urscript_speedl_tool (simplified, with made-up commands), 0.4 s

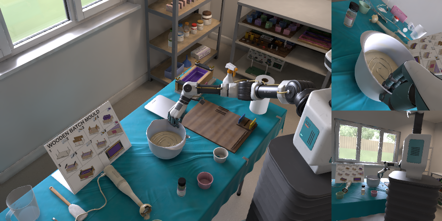R 68 1313 1329, -4 100 -6, -66 -7 -74, 0, tips 15 37 124, 22 49 125, 4 50 124, -12 54 120, -26 57 110. Base. Camera 1434, 0 67 74, 100 0 0

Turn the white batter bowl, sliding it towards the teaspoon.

speedl(in_tool([0.001, -0.005, -0.011, 0.01, 0.00, -0.02]), a=5)
rq_move(250)
set_thumb([-0.012, -0.103, 0.050])
set_index([0.008, 0.054, 0.024])
set_middle([-0.002, 0.027, 0.012])
set_ring([0.000, 0.012, 0.002])
set_little([0.004, 0.009, 0.002])
set_base([0.000, 0.000, 0.002])
